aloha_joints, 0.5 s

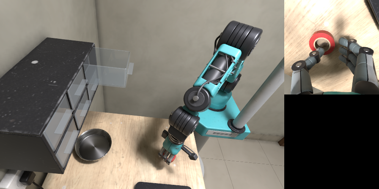R joints -52 36 103 0 41 0, 322 384 57, 1 0 -100, 62 79 1, 27, tips 0 -22 122, 19 20 123, 0 20 123, -19 20 123. Camera 477 708 679, -3 -73 -68, -99 -5 10
[-0.908, 0.634, 1.789, 0.007, 0.712, -0.003, 0.26, 0.000, -0.022, 0.122, 0.019, 0.020, 0.123, 0.000, 0.020, 0.123, -0.019, 0.020, 0.123]

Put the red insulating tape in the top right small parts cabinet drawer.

[-0.904, 0.642, 1.785, -0.009, 0.714, -0.007, 0.26, 0.000, -0.022, 0.122, 0.019, 0.020, 0.123, 0.000, 0.020, 0.124, -0.019, 0.020, 0.124]
